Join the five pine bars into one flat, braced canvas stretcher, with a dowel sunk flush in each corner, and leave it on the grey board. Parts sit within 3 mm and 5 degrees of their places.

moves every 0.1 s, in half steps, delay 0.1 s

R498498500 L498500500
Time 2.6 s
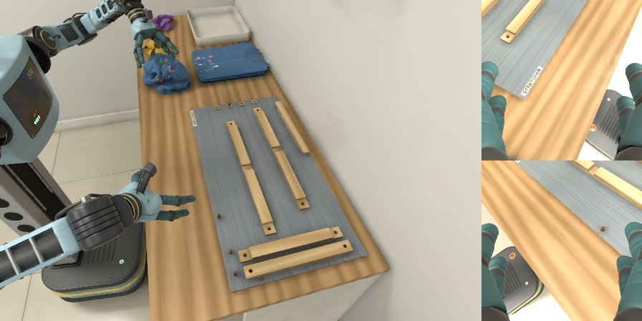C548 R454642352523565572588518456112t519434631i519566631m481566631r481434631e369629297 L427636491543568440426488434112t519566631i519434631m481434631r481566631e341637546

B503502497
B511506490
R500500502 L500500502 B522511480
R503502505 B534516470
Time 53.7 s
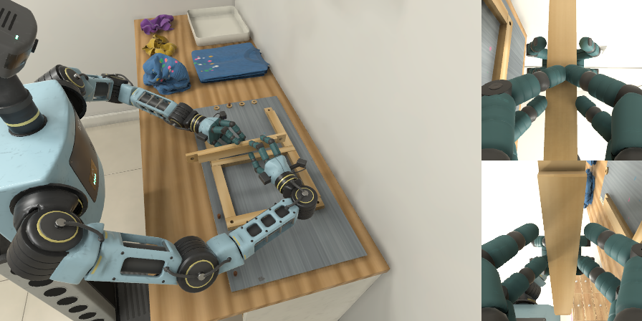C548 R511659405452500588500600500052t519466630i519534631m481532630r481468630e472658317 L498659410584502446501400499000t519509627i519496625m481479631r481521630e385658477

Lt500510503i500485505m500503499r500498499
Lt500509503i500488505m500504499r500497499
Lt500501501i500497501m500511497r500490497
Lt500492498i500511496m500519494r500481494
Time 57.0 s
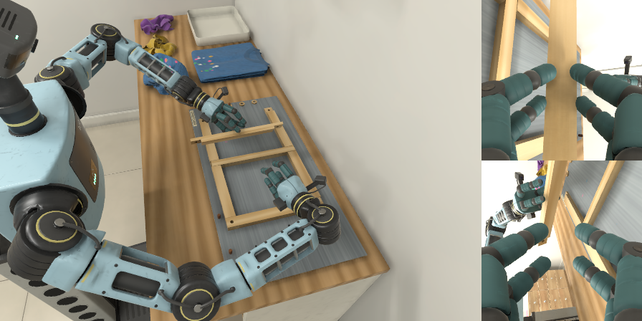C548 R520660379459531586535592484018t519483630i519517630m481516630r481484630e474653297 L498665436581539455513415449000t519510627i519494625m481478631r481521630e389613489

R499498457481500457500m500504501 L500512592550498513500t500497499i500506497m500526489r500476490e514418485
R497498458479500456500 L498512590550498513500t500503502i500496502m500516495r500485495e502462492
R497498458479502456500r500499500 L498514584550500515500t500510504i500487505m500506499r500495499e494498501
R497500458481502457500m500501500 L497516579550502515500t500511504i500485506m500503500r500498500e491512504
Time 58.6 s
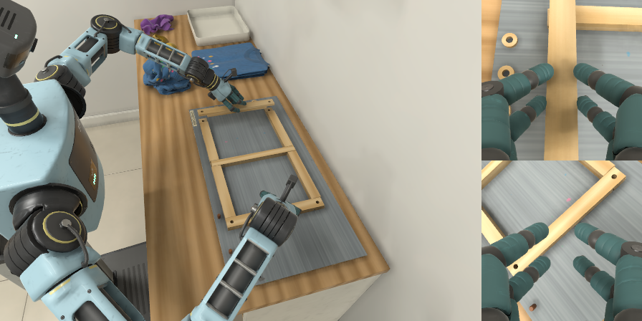C548 R522661353518577561589514456023t519481631i519519631m481519631r481480631e463644266 L498682486565574515525498403018t519518630i519484629m481478631r481523631e391614488

R498500481492500482500 Lt500482492i500525487m500533484r500467484
Lt500489495i500517491m500530485r500469485
Lt500498499i500505498m500524490r500476490
Lt500504502i500495502m500515495r500485495
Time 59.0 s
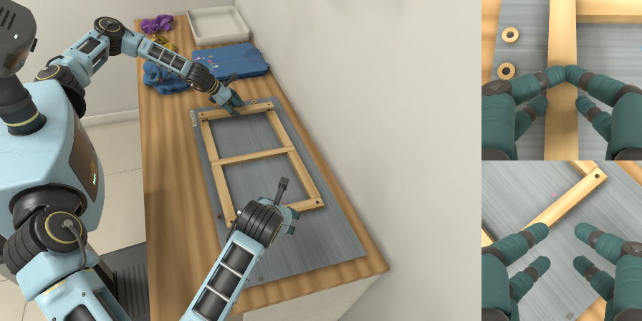C548 R522661350528577556589500455023t519481631i519519631m481519631r481480631e460641262 L498685487565574517525500403000t519508626i519497624m481479630r481521630e392615488

Lt500511504i500486505m500504499r500496499
Li500485505m500503499r500497499
L498500500t500505502i500493503m500508498r500492498
L498506502t500495498i500506498m500516495r500484495
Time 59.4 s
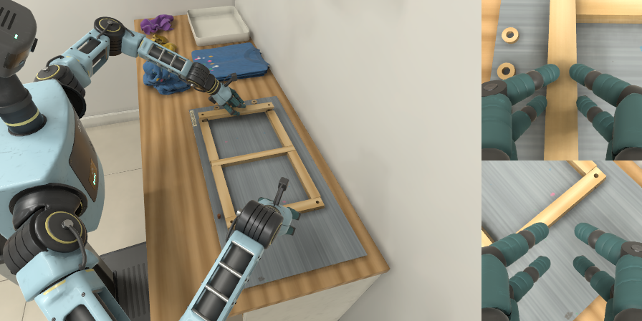C548 R522662350528578556589500455023t519481631i519519631m481519631r481480631e460641262 L498685487565574517525500403013t519516629i519487628m481478631r481522631e392615488

L497512503500500498500t500487494i500519491m500526489r500474489
L497514503t500485493i500521489m500529486r500470487
L498512502t500491496i500514493m500527488r500473488
L498510500t500499501i500502500m500521492r500479492
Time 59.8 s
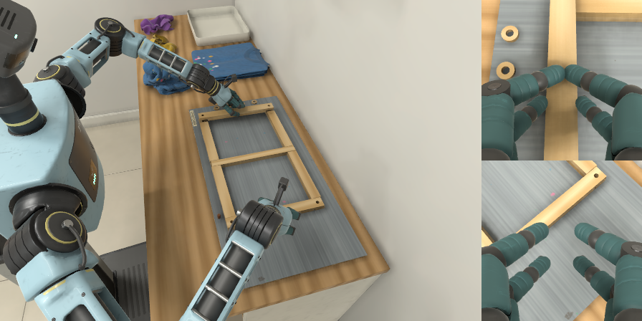C548 R522662350528578556589500455023t519481631i519519631m481519631r481480631e460641262 L498687488565574517525500403000t519508626i519497624m481479631r481521630e392616488

L498510500t500506503i500492504m500512497r500488497
L498510500t500511504i500485505m500503499r500497499
L498508500t500509503m500504499r500496499
Lt500501501i500497501m500511497r500489497
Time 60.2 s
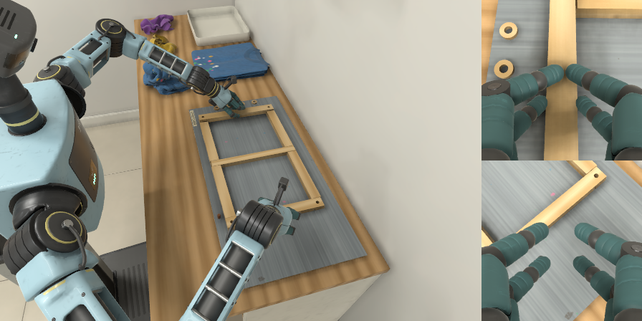C548 R522661350528578556589500455023t519481631i519519631m481519631r481480631e460641262 L498689488566574517525500403011t519515629i519489628m481478631r481522631e393617488

Lt500492497i500510496m500519493r500481493
Lt500485493i500522490m500528487r500472487
Lt500488495i500518492m500527488r500473488
Lt500495498i500508496m500524490r500476490
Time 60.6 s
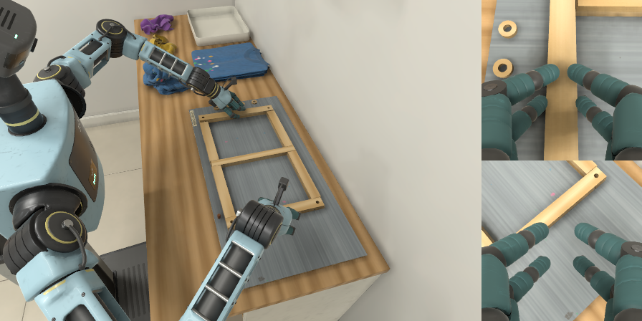C548 R522661350528578556589500455023t519481631i519519631m481519631r481480631e460641262 L498690488565574517525500403000t519508626i519496624m481479631r481521630e393617488

Lt500502501i500498501m500517494r500483494
L498500498t500508503i500489504m500507498r500493498
L499502496t500511503i500485505m500503499r500497499
L499504496t500506502i500491503m500507498r500493498
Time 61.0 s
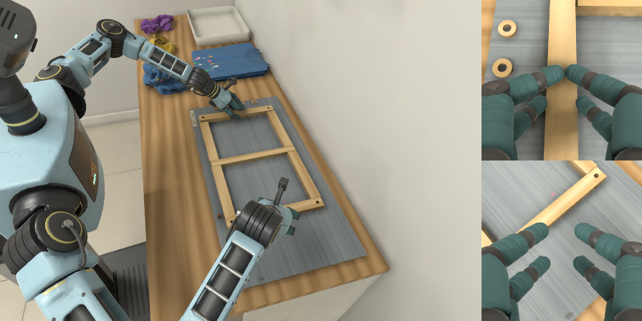C548 R522661350528578556589500455023t519481631i519519631m481519631r481480631e460641262 L498690488565574517525500403005t519513628i519492626m481478631r481522631e393617488

L499504496t500497499i500503499m500514495r500486495
Lt500488496i500516493m500524491r500476491
L498502498t500483493i500524488m500532485r500468485
L498502498t500492496i500514493m500526489r500474489
